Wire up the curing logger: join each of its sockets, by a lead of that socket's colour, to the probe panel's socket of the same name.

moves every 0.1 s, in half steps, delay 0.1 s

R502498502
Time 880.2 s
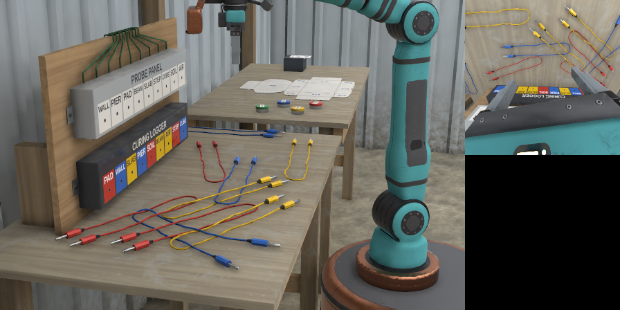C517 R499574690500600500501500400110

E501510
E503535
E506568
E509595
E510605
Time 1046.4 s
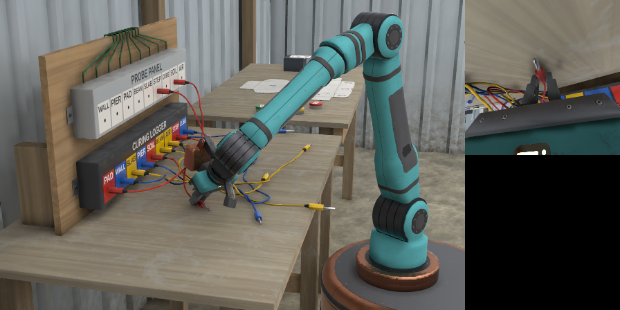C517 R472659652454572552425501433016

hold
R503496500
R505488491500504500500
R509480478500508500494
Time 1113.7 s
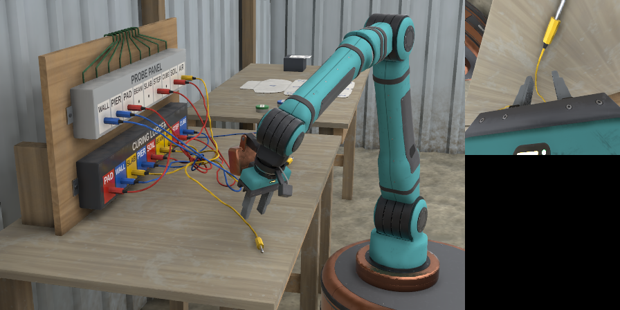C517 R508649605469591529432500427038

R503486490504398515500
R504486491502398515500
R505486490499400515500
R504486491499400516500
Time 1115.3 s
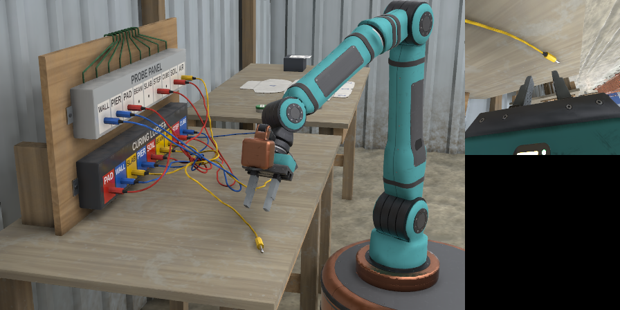C517 R510643599472576441591500458038

R506492498491454503500
R506492498494466502500
R504494501496480501500
hold
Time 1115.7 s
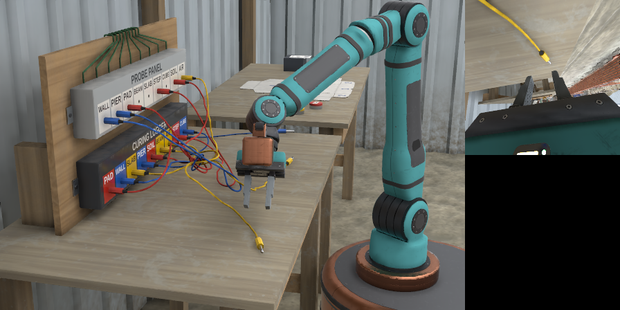C517 R510642598491572431599500488038

R502498502500496500500
hold
hold
hold
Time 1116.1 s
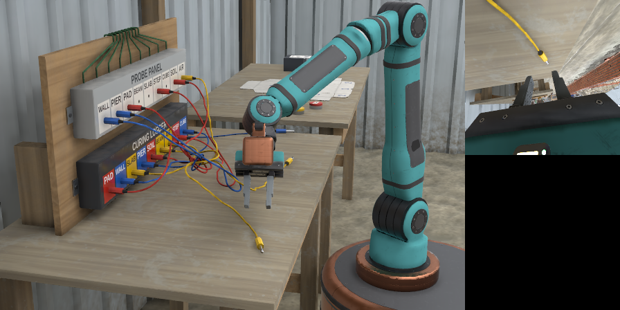C517 R510642598494572431600500491038

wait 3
R500496504
hold
hold
R502496502
hold
hold
R502520484500504500500
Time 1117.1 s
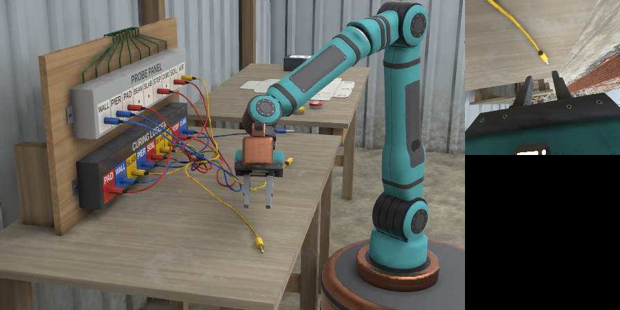C517 R510642599493572431600500490038

R503544466500506500500
R503572451500508500500
R505580451498508500500
R506572465
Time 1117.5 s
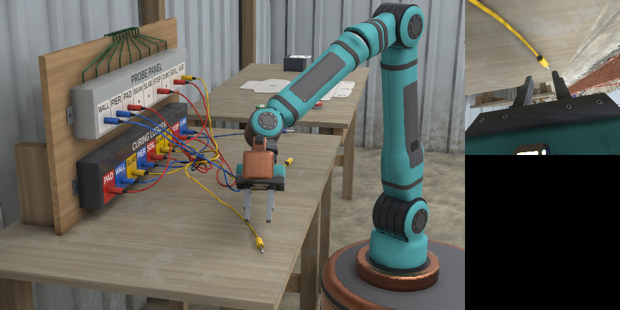C517 R511653591491572431599500486038

R503552479498504500500
R503528493
R502510500
hold
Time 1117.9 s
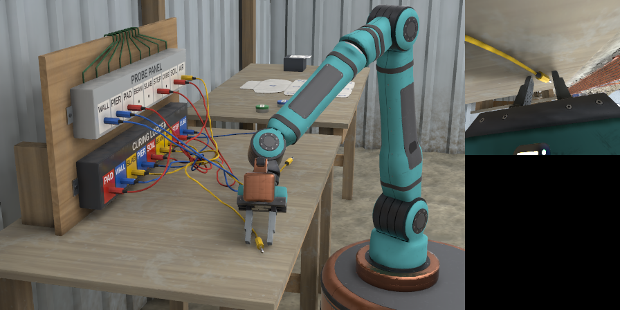C517 R511660589490572431599500485038

hold
R500498500500500500469
hold
hold
hold
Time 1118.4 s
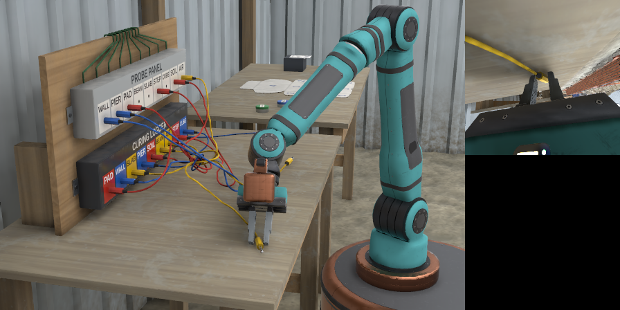C517 R511660588489572431599500485015

R502494502500502500500
R501476506500506500500
R496452515500512500500
R486422537500526502500
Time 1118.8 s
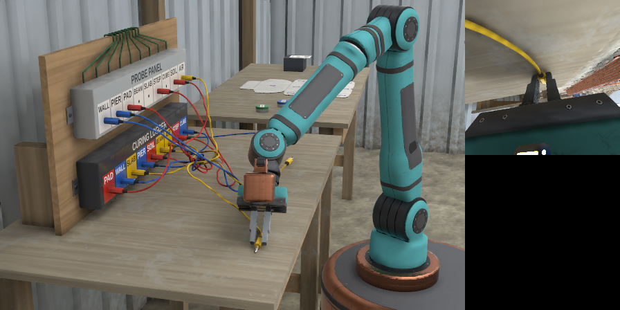C517 R511659588489572431599500483015

R475404562498538502500
R462394587497548503500
R454394604496554501500
R447400614496558501500
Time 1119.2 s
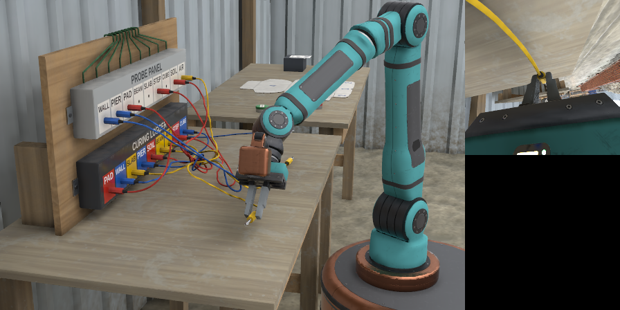C517 R506642600472571435592500461015

R445404622499560503500
R443408624499562503500
R443408625500562503500
R438412626498562504500
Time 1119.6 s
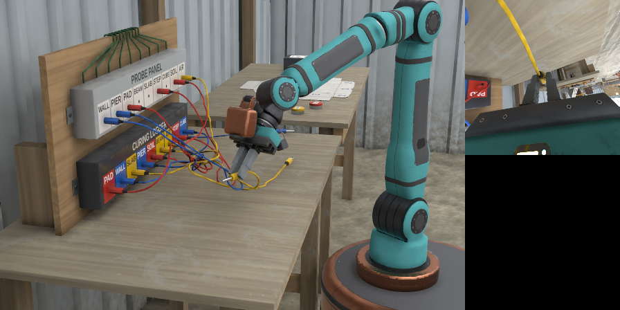C517 R496626621451570448572499431015

R433418629502564504500
R427426631500564503500
R421432630502566501500
R416442630502564501500
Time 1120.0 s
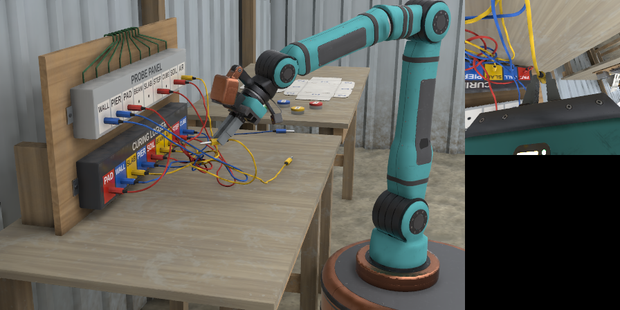C517 R485613640436569467545499411015

R410450630503564499500
R403458628502564499500
R398466621503562496500
R400474606502556498500
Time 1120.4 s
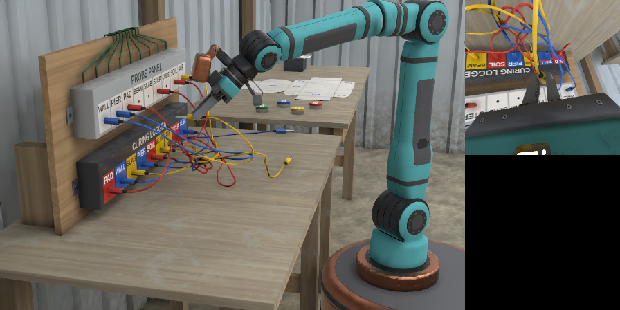C517 R470604663429570493509499400015

R407482587502546498500
R425488559502532500500
R445492537502520500500
R467496519502512500500
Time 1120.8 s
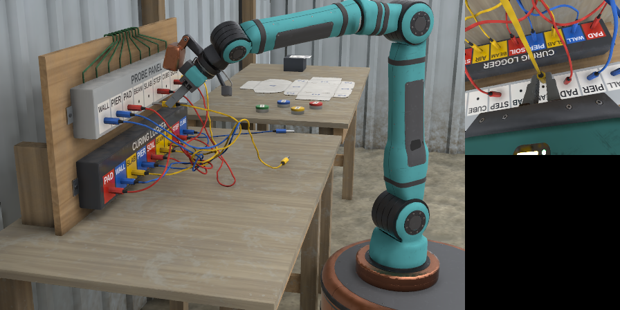C517 R452600680431571515478500402015

hold
hold
hold
hold
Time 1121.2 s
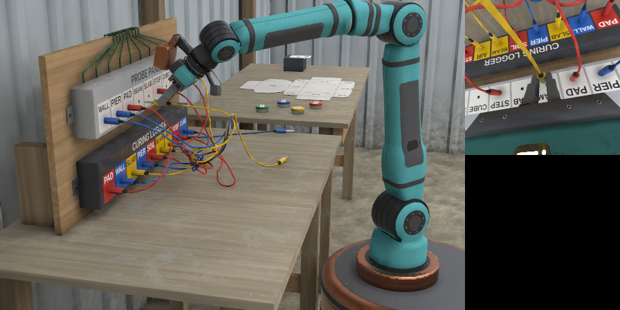C517 R449600681432571518474500403015

R501498502
hold
R499496502500498500500
R494496502501496502500
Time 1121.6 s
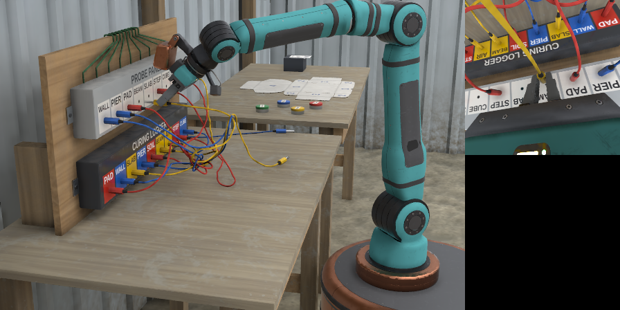C517 R449600681432571518474500403015

R490496503
R491498504
R491498504
R491498506
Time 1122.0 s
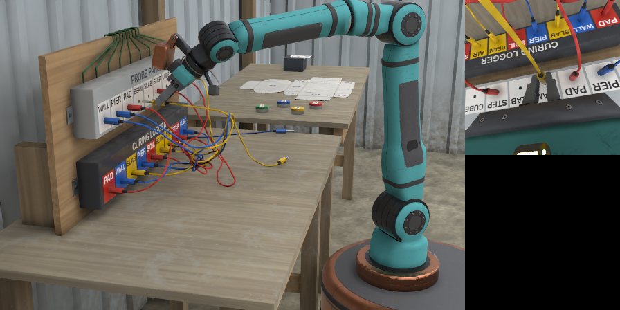C517 R447600681431570517476500403015

R489498505
R489498505
R489496505
R489496505
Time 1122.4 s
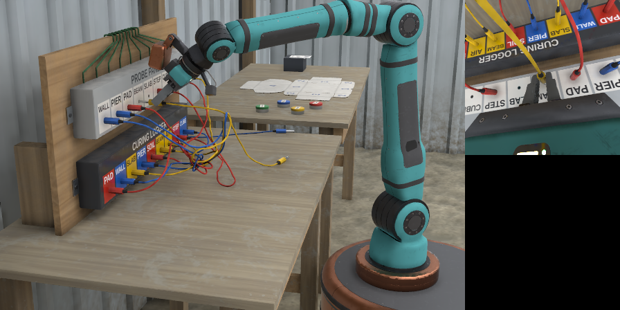C517 R445600682431570517476500403015

R489496505
R489496505
R491496504
R489496505
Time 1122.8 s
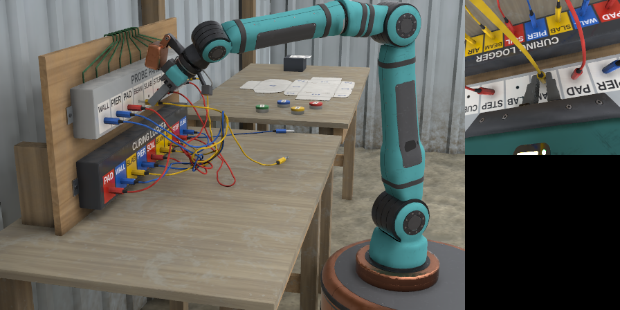C517 R443600683431571517476500403015

R487496505
R485498506
R487498505
R487498505
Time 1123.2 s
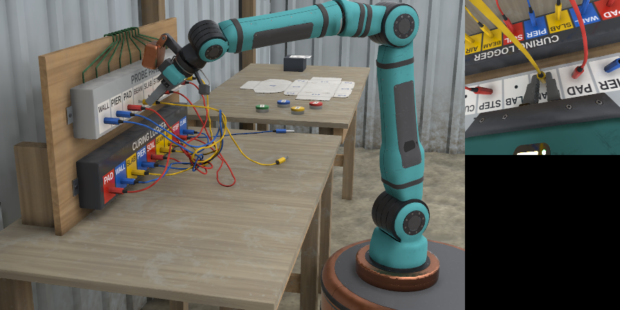C517 R441600683432571517476500403015

R483500506
R481500507
R477500508
R477500508
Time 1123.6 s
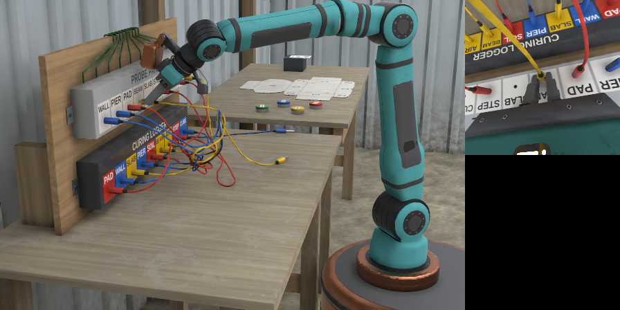C517 R440600683432571518475500403015

R479500507
R479500507
R481500507
R500498502500500500500
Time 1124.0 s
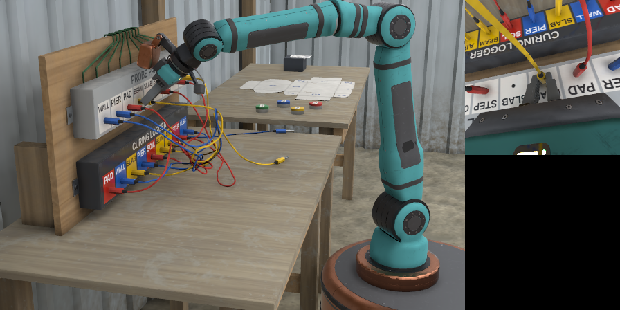C517 R438600684432572518475501403015

R500500502501498504500
hold
hold
hold
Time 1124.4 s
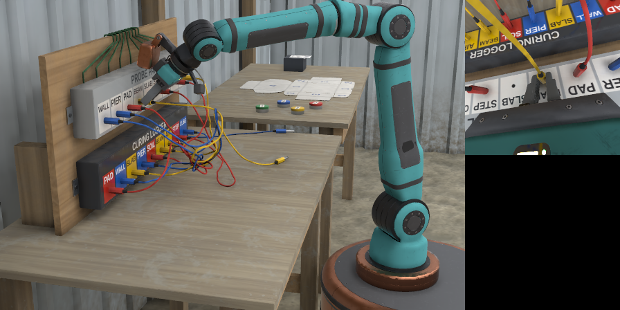C517 R438600684432571518476501403015

hold
R502500501
R504498501
R504498501499500502500
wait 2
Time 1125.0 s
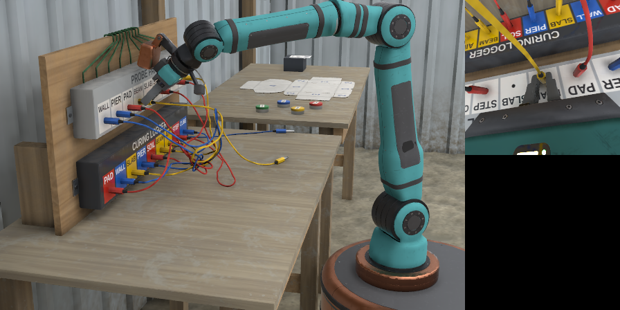C517 R438600684431571517476500403015

hold
R502496501
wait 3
R502496501500500500540
R502496501500500500540
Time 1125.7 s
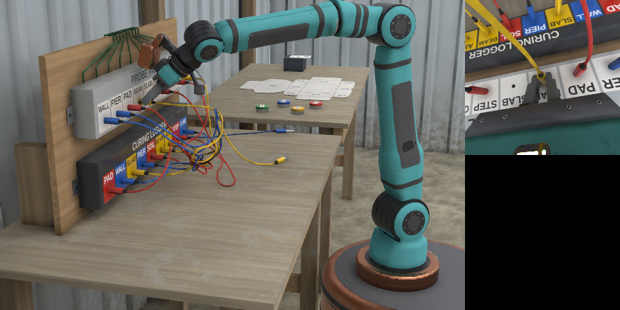C517 R438600684431570517476500403015

R502498501500500500537
R502498501
hold
hold
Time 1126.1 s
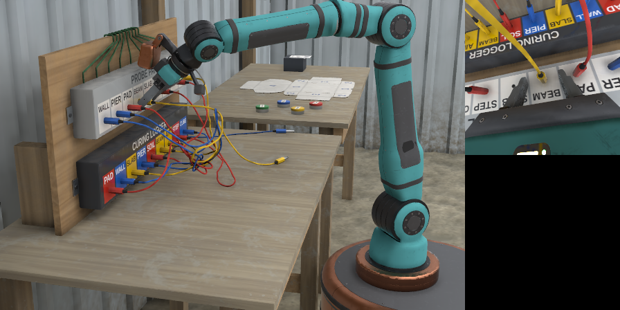C517 R438600684431571517476500403062

R509490502
R525476500500506500500
R553466505500516500500
R590466520500532500500
R621482538500544500500
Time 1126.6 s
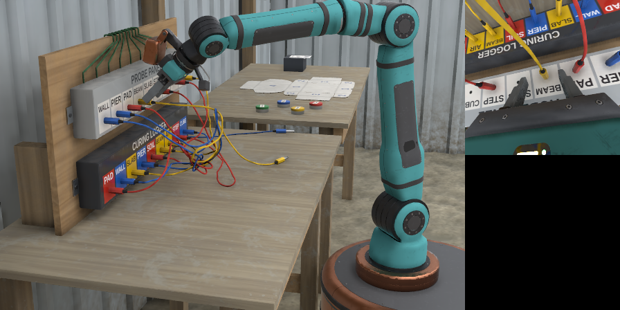C517 R443597684432571521470500404062

R642502557500554500500
R650524567500560500500
R651538572499562498500
R652544573501562497500
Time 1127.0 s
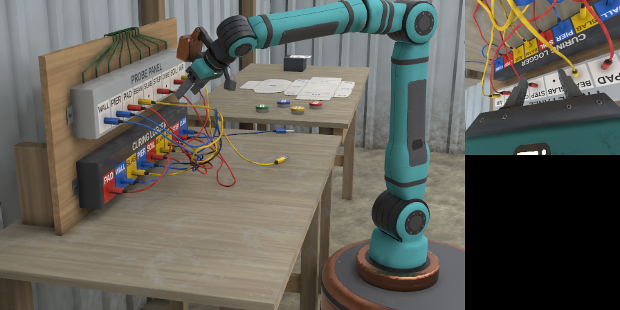C517 R471599695444570544438499422062

R652544573500562497500
R654546574500564497500
R653546574500564497500
R651546574500564497500
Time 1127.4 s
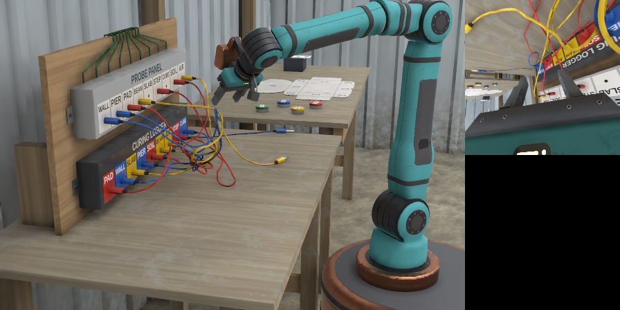C517 R494606706461571559416499446062

R653546572499562497500
R649544568499562497500
R638540565499558497500
R616534554499552498500
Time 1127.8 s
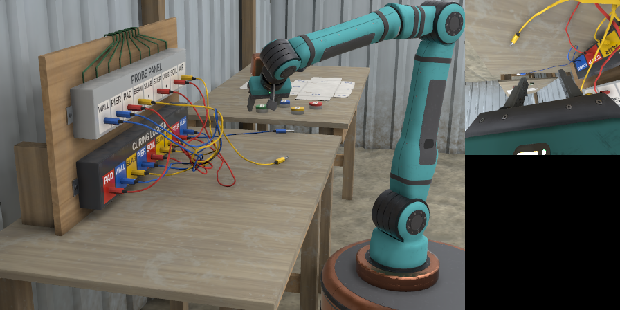C517 R523615720489572569401499485062

R587524540498544498500
R556516525500532498500
R530508512500520498500
hold
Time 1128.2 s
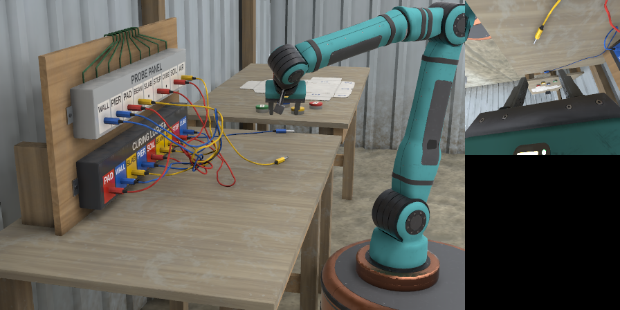C517 R535618726504572570400500506062

hold
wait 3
R502500500
hold
hold
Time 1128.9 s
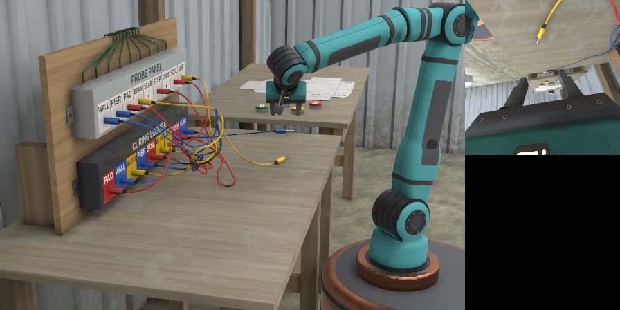C517 R535619726505572569400500507062

hold
R501522508500500500487
R497550518
R494588530
